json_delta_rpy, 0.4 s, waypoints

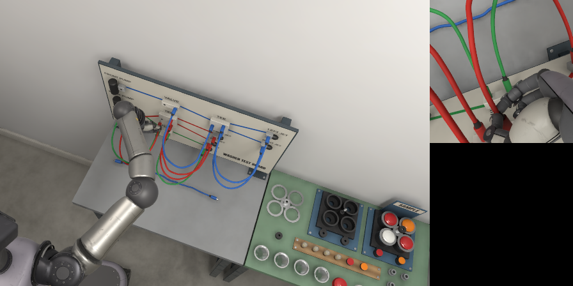R 598 -296 217, 23 -86 -46, 13 49 -86, 0, tips 14 31 90, 16 46 92, 5 38 53, -8 36 46. Base. Camera -23 -455 1443, 45 -3 -89, 15 -98 11

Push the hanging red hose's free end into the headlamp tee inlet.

{"arm": {"position": {"x": 11.7, "y": 1.2, "z": 0.5}, "rotation": {"roll": 0.2, "pitch": -0.2, "yaw": -0.4}, "thumb": {"thumb_x": 1.0, "thumb_y": 6.5, "thumb_z": -3.2}, "index": {"index_x": 1.0, "index_y": -7.0, "index_z": -4.1}, "middle": {"middle_x": 0.0, "middle_y": -0.6, "middle_z": 0.9}, "ring": {"ring_x": 0.0, "ring_y": 0.0, "ring_z": -0.1}}, "base": {"forward": 0.6, "left": 0.0, "turn_left": 0.0}}
